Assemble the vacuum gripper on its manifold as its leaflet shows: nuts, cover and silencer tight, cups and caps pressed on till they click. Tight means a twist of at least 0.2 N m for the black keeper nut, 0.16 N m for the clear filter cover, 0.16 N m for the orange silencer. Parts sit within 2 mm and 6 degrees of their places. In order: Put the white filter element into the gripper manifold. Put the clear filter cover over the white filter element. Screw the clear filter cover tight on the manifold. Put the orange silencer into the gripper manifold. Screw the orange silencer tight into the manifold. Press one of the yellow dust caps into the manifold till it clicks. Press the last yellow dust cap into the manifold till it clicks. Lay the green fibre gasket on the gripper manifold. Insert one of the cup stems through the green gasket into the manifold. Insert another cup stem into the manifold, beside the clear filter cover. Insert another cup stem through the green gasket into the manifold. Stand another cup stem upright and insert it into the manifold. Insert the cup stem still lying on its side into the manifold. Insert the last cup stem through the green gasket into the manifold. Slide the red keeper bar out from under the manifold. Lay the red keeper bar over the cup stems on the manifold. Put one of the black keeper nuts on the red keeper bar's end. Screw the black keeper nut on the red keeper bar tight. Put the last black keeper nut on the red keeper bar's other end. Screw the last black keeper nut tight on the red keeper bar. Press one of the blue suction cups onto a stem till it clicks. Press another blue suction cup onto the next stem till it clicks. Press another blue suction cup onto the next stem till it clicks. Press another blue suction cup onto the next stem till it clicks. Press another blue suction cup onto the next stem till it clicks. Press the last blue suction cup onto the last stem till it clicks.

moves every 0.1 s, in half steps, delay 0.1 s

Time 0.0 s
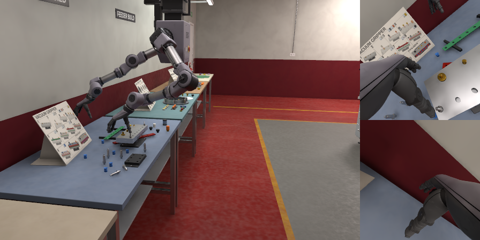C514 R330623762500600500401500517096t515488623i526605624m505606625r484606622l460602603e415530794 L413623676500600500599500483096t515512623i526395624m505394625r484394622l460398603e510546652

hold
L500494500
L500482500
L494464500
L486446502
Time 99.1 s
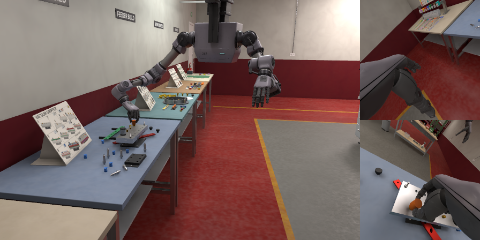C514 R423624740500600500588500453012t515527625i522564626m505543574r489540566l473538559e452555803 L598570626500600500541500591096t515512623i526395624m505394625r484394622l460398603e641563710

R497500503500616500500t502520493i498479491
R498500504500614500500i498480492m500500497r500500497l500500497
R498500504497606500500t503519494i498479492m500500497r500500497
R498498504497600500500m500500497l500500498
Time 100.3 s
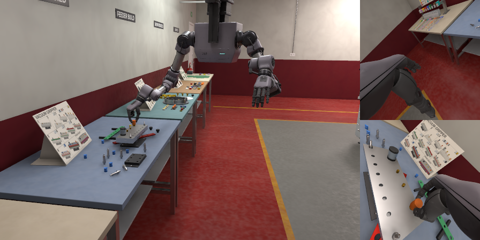C514 R422625742501600499407500464009t514530624i522563625m505544564r488542557l473539552e483566825 L599570626500600500541500591096t515512623i526395624m505394625r484394622l460398603e641563710

R504500502501624501500m500501499l500501499
R504500502503624500500
R504500499503624500500t504514496i499485494l500501500
R504498499503608500500t502507499i500493498
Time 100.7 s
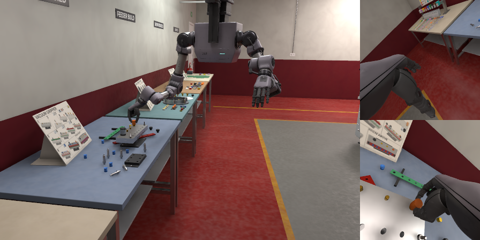C514 R423625742500600499412501547010t514529624i522562625m505545563r488543556l472540551e492575802 L599570626500600500541500591096t515512623i526395624m505394625r484394622l460398603e641564710

R504498499503590500500t500501500i500501500l500499500
R503498500503558500500t500499500l500499500
Ri500501500
R500500500501506499500t501499500
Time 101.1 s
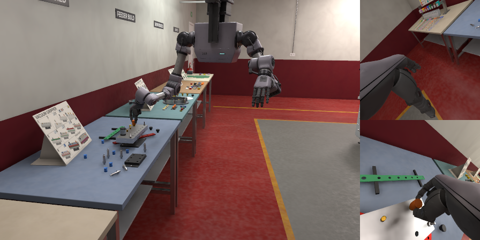C514 R423624742499600499449500586012t514527624i522564626m505545563r488543556l472539551e487574785 L598570626500600500541500591096t515512623i526395624m505394625r484394622l460398603e641563710

R500500500t501499500i500501500
Rt500498500i500502500
R500500500500484500500i500502500
R500500500500458500500i500502500m500500501r500499501l500500501
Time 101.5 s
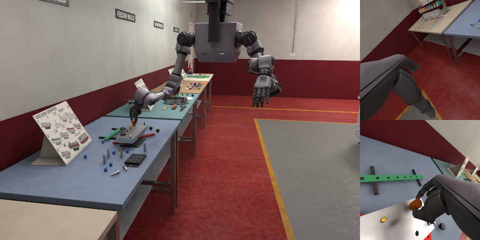C514 R423624742500600500449500586014t514526624i522565626m505545563r488543556l472539551e487574784 L598570626500600500541500591096t515512623i526395624m505394625r484394622l460398603e641563710

R500502503500426500500m500499505r500499505l500499504
R497502503500400500500t501500500m500499506r500499505l501498505
R497500503500384500500m500500506r500499505l500498505
R496498501499378501500m500500506r500499505l500499505
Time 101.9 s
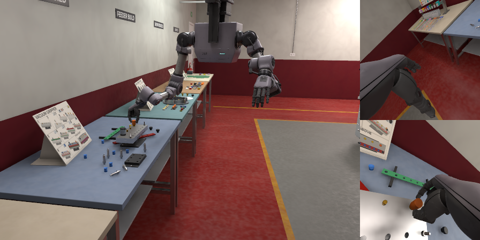C514 R423625742501600500411500545016t515525624i522567626m505544568r488542560l473538555e491575795 L599570626500600500541500591096t515512623i526395624m505394625r484394622l460398603e641563710

R497498500499378501500m500500505r500499505
R496500498497380500500
R497500497497378500500m500500502
R497498497497378500500
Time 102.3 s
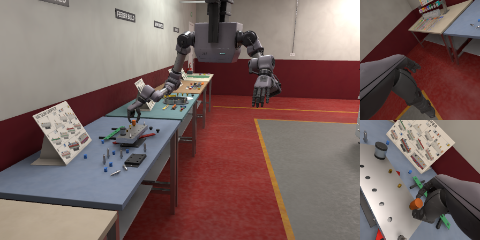C514 R422625742500600501407500463016t515525624i522567626m505544573r489540565l473537559e487570819 L599570626500600500541500591096t515512623i526395624m505394625r484394622l460398603e641563710

R499496499499382499500
R497496497497394497500
R499498496497398497500
R499498496499400499500
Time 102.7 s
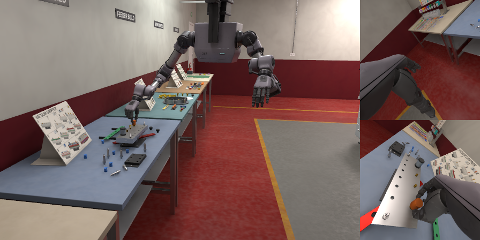C514 R422625741499600501463501407016t515525624i522567626m505544574r489540566l473537559e469556833 L599570626500600500541500591096t515512623i526395624m505394625r484394622l460398603e641563710

R500498497499406499500
R500498497500402497500
R500498497500396497500
R502496493499388496500
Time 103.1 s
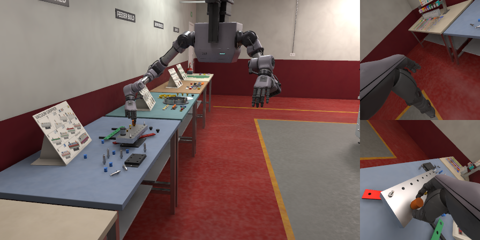C514 R422625741498600501531501405016t515525624i522567626m505544574r489540566l473537559e455547828 L599570626500600500541500591096t515512623i526395624m505394625r484394622l460398603e641563710

R504496496499384496500
R504496496500390497500t500503500i500496500
R506498497501408499500t500505500i500495500
R504498499503448497500i500495500
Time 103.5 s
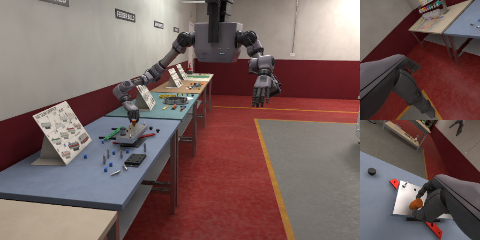C514 R422625741499600499585500447015t515526624i522567626m505544574r489540566l473537559e452554808 L598570626500600500541500591096t515512623i526395624m505394625r484394622l460398603e641564710

R500498500503504497500t500502500i500497499
R499500501501556499500t501510497i499490496m500500498r500500499l500501499
R497500503503594500500t502518494i499483493m500500497r500500497l500500497
R497500503500612500500t503520493i499480492m500500497
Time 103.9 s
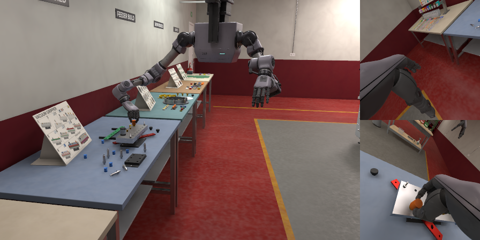C514 R423625740500600500583500444010t514528624i522563625m505544573r489540565l473538559e452554806 L598570626500600500541500591096t515512623i526395624m505394625r484394622l460398603e641563710

R497500503499616499500m500500497r500500497l500500498
R497500503497612500500t504519494i498480492m500500497r500500497l500500498
R497498503499602501500m500500497l500500498
R500498503499596501500t505518494m500500497r500500497l500500498
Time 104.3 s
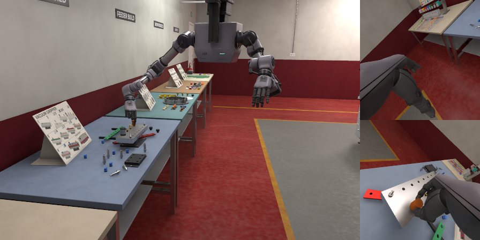C514 R422625741500600501526501403008t513530623i522563625m505544570r489540562l473538556e454547827 L599570626500600500541500591096t515512623i526395624m505394625r484394622l460398603e641563710

R500498503499596501500
R500498503499596501500m500500497r500501497l500501498
R500498503499598501500
R500500503500606503500m500500497r500501498l500501498
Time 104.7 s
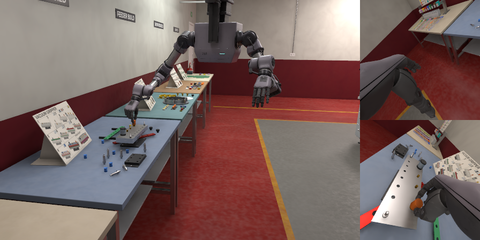C514 R422625741501600501460501408008t513530624i522563625m505544566r488541559l473538554e467554833 L599570626500600500541500591096t515512623i526395624m505394625r484394622l460398603e641563710

R501500504500616503500
R503498503501624501500
R503498503501622501500t505519494m500501499r500501499l500501499
R503498503501624501500
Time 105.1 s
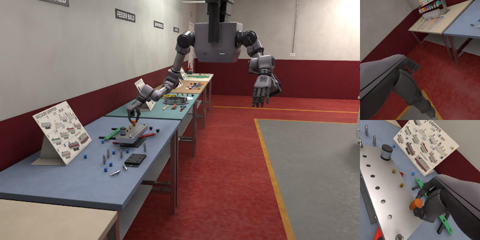C514 R422625742501600499403501475009t514530624i522563625m505544563r488542557l473539552e485568823 L599570626500600500541500591096t515512623i526395624m505394625r484394622l460398603e641563710

R504498502503622500500
R503498500503624500500
R504498499503616500500t503511497i499488496
R504498499503598500500t501503499i500497499
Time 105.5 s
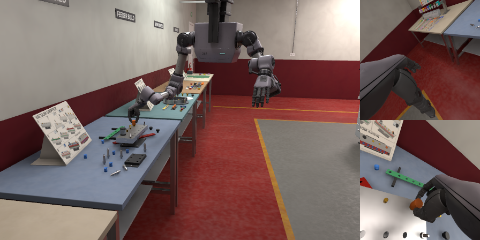C514 R423625742500600498418501557009t514529624i522562625m505545563r488543556l472540551e491575799 L599570626500600500541500591096t515512623i526395624m505394625r484394622l460398603e641564710

R503498500504574499500t501500500i500501500
R501498501504540499500t500499500
R500498500501514499500i500501500
Rt500499500
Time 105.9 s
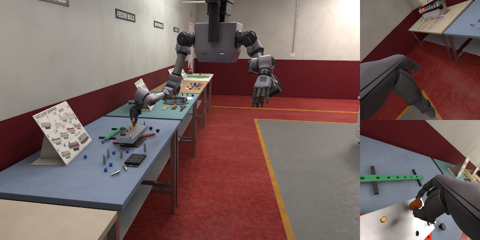C514 R423625742500600500450500586012t514528624i522565625m505545563r488543556l472540551e487574785 L598570626500600500541500591096t515512623i526395624m505394625r484394622l460398603e641563710

R500500500500500500500t500499500i500502500
Ri500501500
R500500500500494500500
R499500501500470500500t501499500m500499503r500499503l500499502
R499502501500442500500i500501500m500499507r500499505l500499504
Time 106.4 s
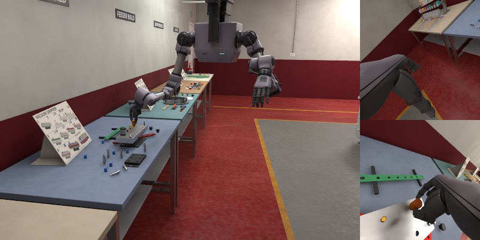C514 R423625742500600500447500585014t514527624i522566625m505545563r488543556l472540551e487574785 L598570626500600500541500591096t515512623i526395624m505394625r484394622l460398603e641563710

R500502503500412500500m500498507r500499505l500499505
R499500501500390500500m500500506r500499505l500499505
R496498501499378501500m500500504r500499505l500499504
R496498501499376501500m500500503r500499504
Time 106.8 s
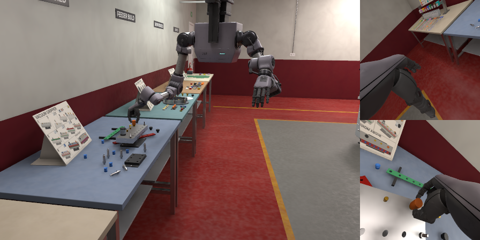C514 R423625742501600501407500536014t515526624i522567625m505543571r489541562l473538557e492575798 L599570626500600500541500591096t515512623i526395624m505394625r484394622l460398603e641563710

R497500500499376501500m500500502l500500502
R497500497497378500500m500500502r500500501
R497498497497376500500r500500501
R497496497499380499500
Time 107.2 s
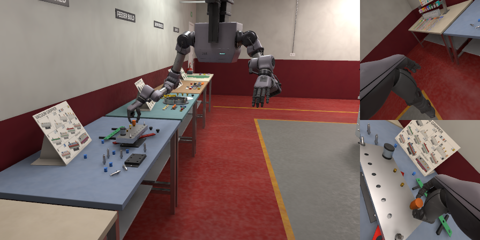C514 R422625742500600501413500451014t515526624i522567625m505543574r489540565l473538559e486568822 L599570626500600500541500591096t515512623i526395624m505394625r484394622l460398603e641563710

R499498499497388497500
R499498496497396497500
R497498497499402499500
R499498496499406499500
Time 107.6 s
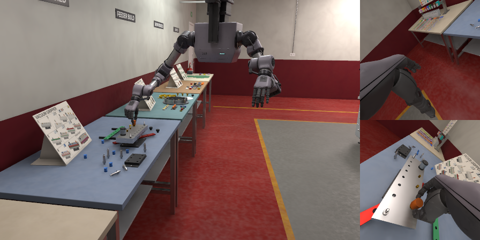C514 R422625742500600501464501407014t515526624i522567625m505543574r489540566l473538560e467554833 L598570626500600500541500591096t515512623i526395624m505394625r484394622l460398603e641563710

R499498496499408499500t500501500i500499500
R500496497497418497500t500504500i499496500
R502496496499430496500t500508500i499492500
R503496497499456496500t500510500i499490500
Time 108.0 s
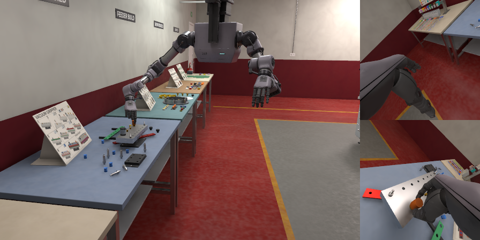C514 R422625741499600500532500405012t515528624i522565626m505543574r489540566l473538560e454547828 L599570626500600500541500591096t515512623i526395624m505394625r484394622l460398603e641563710

Rt501507498i500492497m500500499r500500499l500500499
Rt502522492i498481491m500500497r500500497l500500497
R500500500500500500500t505533484i498469482
Rt505533485m500500497r500500497
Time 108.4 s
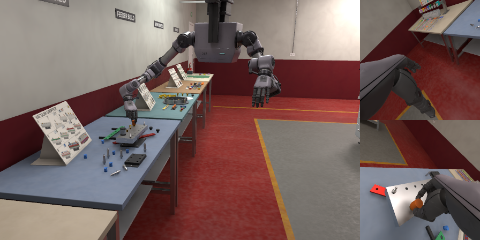C514 R422625741500600500544499410009t514530624i522563625m505543573r489540564l473538558e452548823 L599570626500600500541500591096t515512623i526395624m505394625r484394622l460398603e641563710

R499498499500502500500t506535484i497467483m500500497r500500497l500500498
R499496499500518500500t508534485m500500497l500500498
R497496500500540500500t509534485m500500497r500500497l500500498
R496498501501566501500m500500497r500501497l500500498
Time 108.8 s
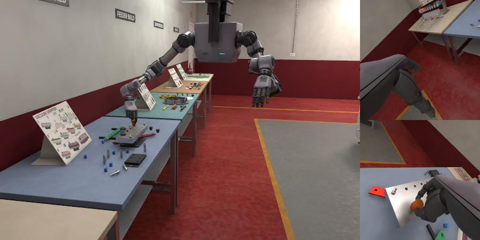C514 R423625741500600500536500407007t510531623i522562625m505543569r489540561l473538555e452547824 L599570626500600500541500591096t515512623i526395624m505394625r484394622l460398603e641563710

R496498501501582501500
R496498501499582501500t511534485m500500497r500501497l500501498
R496498501499574501500
R497498503499562501500
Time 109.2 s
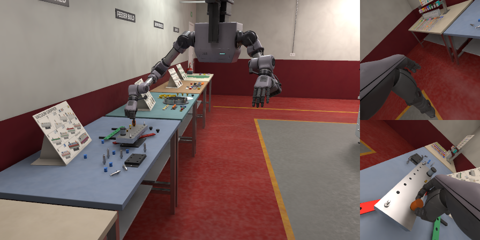C514 R422625741500600500484500401007t511531624i522562625m505543566r488541557l473538553e460549832 L599570626500600500541500591096t515512623i526395624m505394625r484394622l460398603e641563710

R499498501499554501500m500501498r500501499l500501498
R497498503500550500500
R499498501501548501500
R499498501501546501500
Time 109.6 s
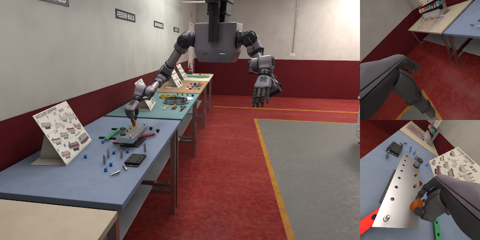C514 R422625741501600499447500415008t512531624i522562625m505544563r488542556l472539551e470556833 L599570626500600500541500591096t515512623i526395624m505394625r484394622l460398603e641563710

R499498501501546501500
R497498503500548500500
R500498503500548500500t511534484m500501499r500501500l500501500
R500498503501548501500
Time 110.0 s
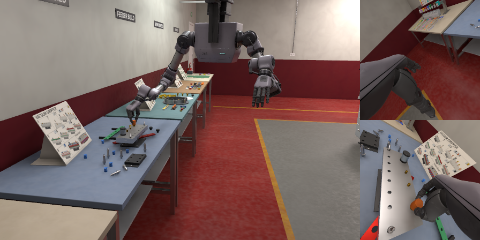C514 R422625741501600499423500437008t512531624i522562625m505544563r488542556l472540551e478562829 L599570626500600500541500591096t515512623i526395624m505394625r484394622l460398603e641563710

R500498503501548501500
R500498503500546500500
R500498503500546500500
R500498503501548499500
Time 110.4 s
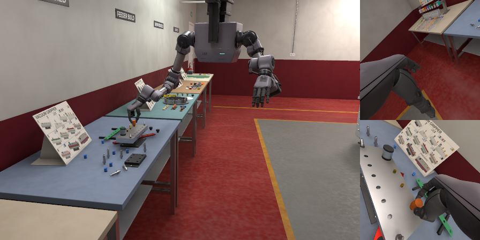C514 R422625742500600499406500466008t513531624i522563625m505545562r488543556l472540551e485568823 L599570626500600500541500591096t515512623i526395624m505394625r484394622l460398603e641563710

R500498503503548500500
R500498503503548500500
R501498504501546501500
R501498504500538500500
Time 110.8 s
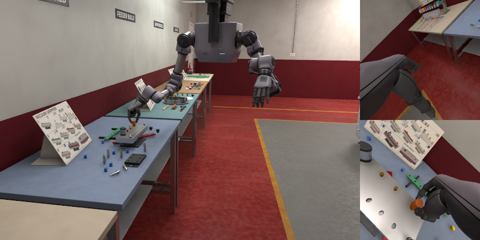C514 R423625741500600499400500494008t511531623i522562625m505545562r488543556l472540551e490572814 L599570626500600500541500591096t515512623i526395624m505394625r484394622l460398603e641563710

R499500501500486500500t514534484i498467482
hold
hold
hold
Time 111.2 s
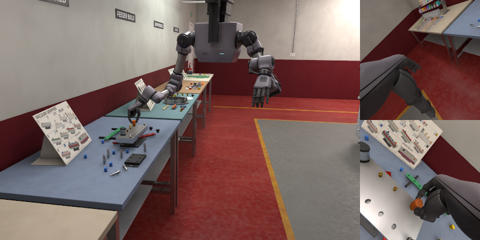C514 R423625742500600499400500497008t512531624i522562625m505545562r488543556l472540551e491573813 L599570626500600500541500591096t515512623i526395624m505394625r484394622l460398603e641563710

hold
R499500501501504499500
R499500501501510499500
R501500501500518500500
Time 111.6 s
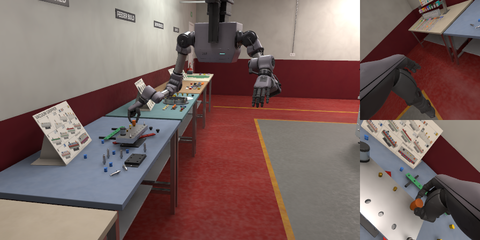C514 R423625742500600499400500498008t512531624i522562625m505545562r488543556l472540551e490573813 L599570626500600500541500591096t515512623i526395624m505394625r484394622l460398603e641563710

R501498501500522500500
R500500503500522500500
R500500503500518500500t515535484
hold
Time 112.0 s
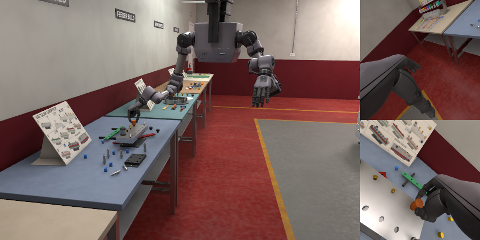C514 R423625741500600499401500511008t511531623i522562625m505545562r488543556l472540551e491574809 L599570626500600500541500591096t515512623i526395624m505394625r484394622l460398603e641563710

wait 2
R500498503t508519494i498482493
Rt499500500i500499500
R500496503t500499500i500501500
hold
Rt501500500i500500499
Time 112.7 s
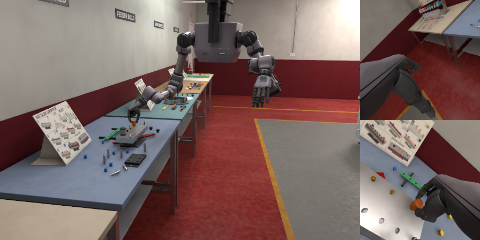C514 R423625742500600499401500514011t510529624i522564626m505545562r488543556l472540551e492574808 L598570626500600500541500591096t515512623i526395624m505394625r484394622l460398603e641563710

R500500500t501499500i500500499
Rt500496500i500503500
Ri500503500
Rt500497499i500503500m500500501
R500494500t502497500i500503500m500499505r500498504l500499504
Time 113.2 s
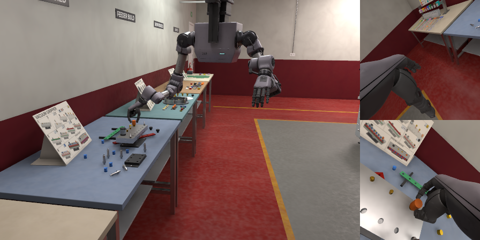C514 R423625742500600499401500514015t511526624i522567625m505545562r488543556l472540551e492574808 L599570626500600500541500591096t515512623i526395624m505394625r484394622l460398603e641563710

R500484500t503499500i500500501m500498507r500499505
R501470504t503500501m500498507r500499505l500499504
R501460510t502501501i500499500m500499507r500499505l500499504
R502466528m500500505r500499504l500499504
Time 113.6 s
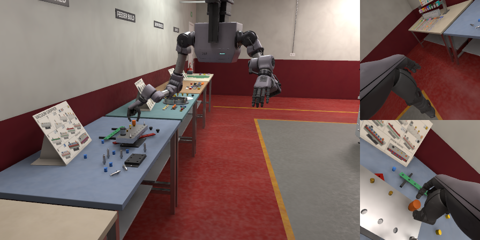C514 R423621742500600499401500514017t513524624i522569626m505543569r488542561l472539555e491574809 L599570626500600500541500591096t515512623i526395624m505394625r484394622l460398603e641563710

R504482548501502499500t501500500r500498504l500499504
R508514575t501500500l500499502
R512542594500502500500
R513558606
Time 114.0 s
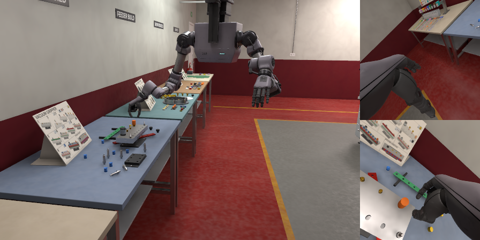C514 R423617749500600499401500515016t515525624i522568625m505543574r489540565l473538559e488570820 L598570626500600500541500591096t515512623i526395624m505394625r484394622l460398603e641563710

R513562609500502500500
R512562605
R513562601
R511556584
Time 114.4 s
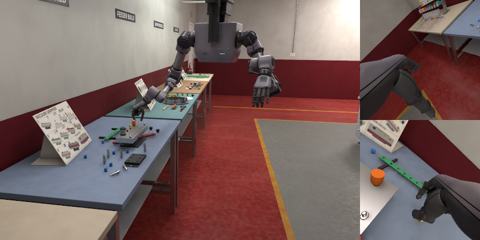C514 R426629770500600500401500516016t515525624i522568625m505543574r489540566l473538559e489560839 L599570626500600500541500591096t515512623i526395624m505394625r484394622l460398603e641563710

R507548565500502500500
R505534537
R504522518
hold
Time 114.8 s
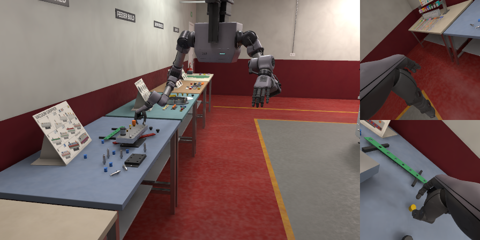C514 R428640787500600500401500517016t515525624i522568625m505543574r489540566l473538559e491556846 L599570626500600500541500591096t515512623i526395624m505394625r484394622l460398603e641563710

R499504501
hold
hold
R500506500
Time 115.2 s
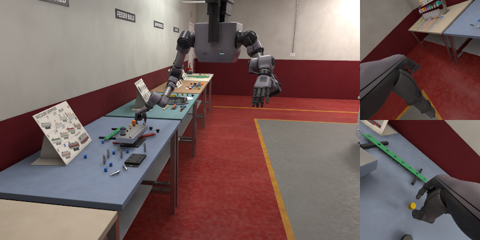C514 R428642788500600500401500517016t515525624i522568625m505543574r489540566l473538559e491556846 L599570626500600500541500591096t515512623i526395624m505394625r484394622l460398603e641563710

R496514501
R496526501
R494532503t500502500i500499500
R499528501t500505500i500495500
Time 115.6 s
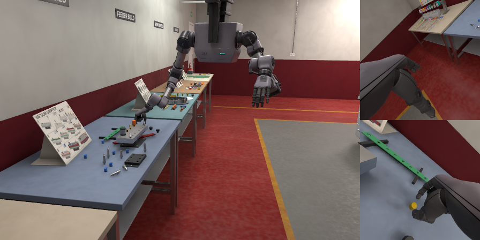C514 R428644788500600500401500517016t515525624i522568625m505543574r489540566l473538559e492557844 L599570626500600500541500591096t515512623i526395624m505394625r484394622l460398603e641563710

R499520499t500509500i499492500
R500512500i499490500
Rt500504500i500495500
Rt500501499i500499499
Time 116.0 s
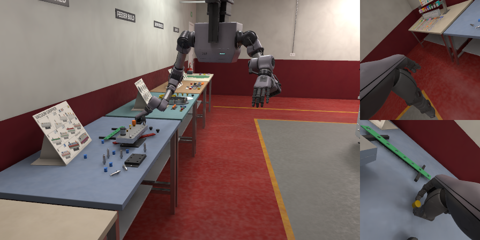C514 R427649788500600500401500517006t515532625i522561626m505543574r489540566l473538559e493560842 L599570626500600500541500591096t515512623i526395624m505394625r484394622l460398603e641563710

R500500500t501507497i500494497m500500499r500501499l500500499
Rt502514495i499487495m500500497r500500497l500500497
Rt502517495i499484494
R499498499m500500497r500500497
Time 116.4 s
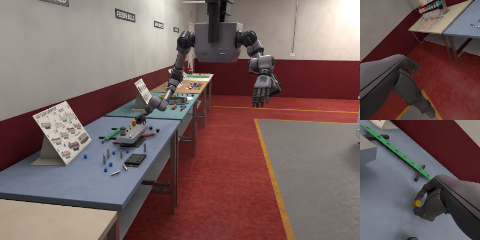C514 R427649788500600500401500517004t515533624i522560625m505543573r489540565l473538558e493560842 L599570626500600500541500591096t515512623i526395624m505394625r484394622l460398603e641563710

R499492496m500500497r500500497l500500498
R499482490m500500497l500500498
R496466476t504514495m500500497r500500497l500500498
R494452456m500500497r500501497l500501498
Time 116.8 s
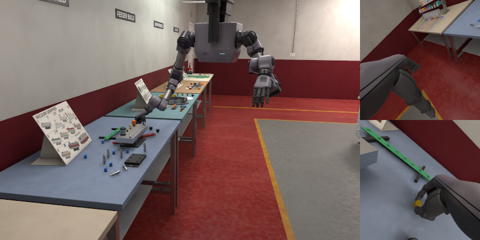C514 R427648787500600499401500517002t513534624i522559625m505544569r489540561l473538555e493559842 L599570626500600500541500591096t515512623i526395624m505394625r484394622l460398603e641563710

R490438432
R491428415m500500497r500501498l500501498
R488420404
R488422404
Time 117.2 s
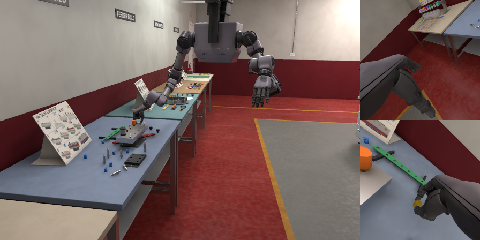C514 R425635774500600499401500517002t513534623i522559625m505544566r488541558l473539553e490561838 L599570626500600500541500591096t515512623i526395624m505394625r484394622l460398603e641563710

R488424401t505514496i499485494m500501498r500501499l500501499
R488432401
R487450396
R487474394
